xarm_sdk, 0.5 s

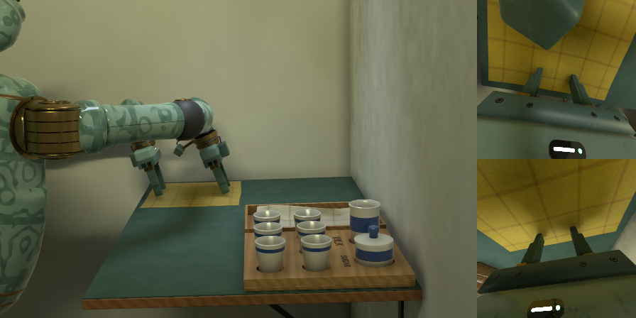R 702 -220 19, 18 -28 -94, 85 53 0, 52. L 606 -72 20, 14 -22 -96, -86 -52 -1, 52. Base. Camera -750 -1227 467, 82 54 -21, 54 -84 -4
right.set_servo_cartesian([701.7, -220.1, 19.4, 179.8, 19.2, 121.6])
right.set_gripper_position(403)
left.set_servo_cartesian([605.7, -72.2, 19.7, -179.5, -15.5, -59.0])
left.set_gripper_position(403)
base.move(0.0, 0.0, 0.0)

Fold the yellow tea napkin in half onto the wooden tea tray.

right.set_servo_cartesian([702.2, -221.3, 14.8, 179.8, 19.2, 121.6])
left.set_servo_cartesian([606.9, -73.4, 15.2, -179.5, -15.5, -59.0])
